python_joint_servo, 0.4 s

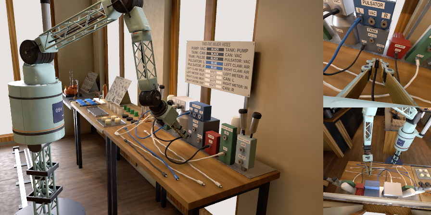R joints 16 63 108 -74 -42 15, 884 -13 130, 47 54 -70, 74 -67 -2, 13. Torso joints 335. Base. Camera 947 -1480 639, -12 96 -24, 99 13 2
arm.servo_j([0.273, 1.093, 1.878, -1.292, -0.736, 0.255])
arm.gripper.move(0.013)
torso.move(0.335)
base.move(0.000, 0.000, 0.000)

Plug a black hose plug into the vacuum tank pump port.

arm.servo_j([0.168, 1.151, 1.876, -0.930, -0.713, 0.127])
arm.gripper.move(0.000)
